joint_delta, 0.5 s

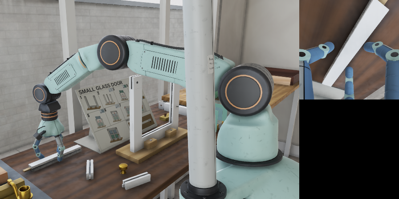R joints -28 68 50 -4 57 14, 575 322 27, 0 0 -100, 96 27 0, 66, tips 0 -41 147, 35 21 147, -35 20 147. Torso joints 286. Base. Camera -398 559 525, 78 -56 -28, -58 -82 1

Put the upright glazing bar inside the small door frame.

R500509495500494500487t500510500i491495500m509495500 B500500500
